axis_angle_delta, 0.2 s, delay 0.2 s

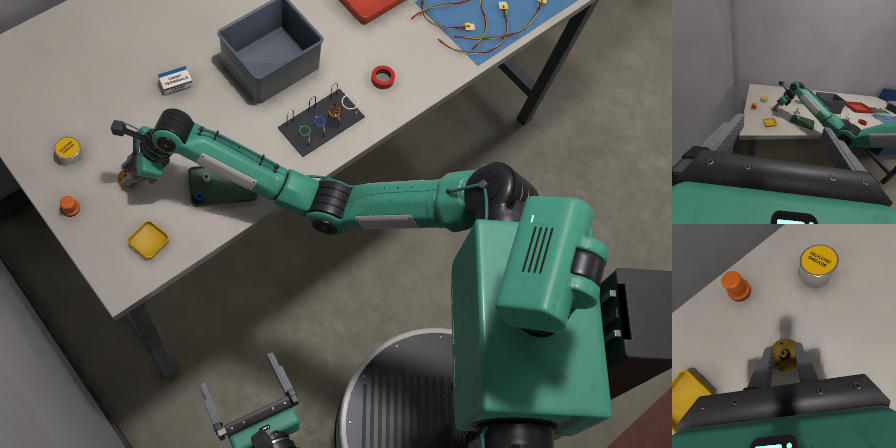R 830 -410 27, 56 8 -82, 15 -99 0, 30. L 524 96 307, 47 -87 -14, -88 -48 -1, 110. Camera 450 397 1596, -5 -42 -91, -100 -4 8

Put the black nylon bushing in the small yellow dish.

right position: 0.2 0.0 -0.6; rotation: -0.42 0.74 -0.53 0.1
left position: 0.0 0.0 0.0; rotation: -0.12 -0.99 -0.09 0.1
